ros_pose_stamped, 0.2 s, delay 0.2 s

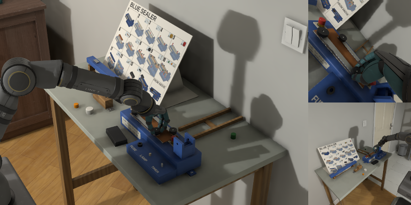R 593 -76 80, 0 0 -100, 99 14 0, 17, tips 12 25 104, 18 55 105, 3 53 105. Base. Camera -109 -1179 1018, 45 71 -54, 85 -53 0
pose: {position: {x: 0.5928, y: -0.0757, z: 0.0802}, orientation: {x: -0.657, y: -0.754, z: -0.001, w: 0.002}}
gripper: {position: 0.0165}
thumb: {thumb_x: 0.0116, thumb_y: 0.0248, thumb_z: 0.1044}
index: {index_x: 0.0177, index_y: 0.0547, index_z: 0.1051}
middle: {middle_x: 0.0028, middle_y: 0.0531, middle_z: 0.1050}
base: {forward: 0.0000, left: 0.0000, turn_left: 0.000}

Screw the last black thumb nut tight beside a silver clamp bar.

pose: {position: {x: 0.5929, y: -0.0747, z: 0.0800}, orientation: {x: -0.660, y: -0.752, z: -0.001, w: 0.002}}
gripper: {position: 0.0236}
thumb: {thumb_x: 0.0110, thumb_y: 0.0205, thumb_z: 0.1045}
index: {index_x: 0.0168, index_y: 0.0591, index_z: 0.1054}
middle: {middle_x: 0.0028, middle_y: 0.0574, middle_z: 0.1049}
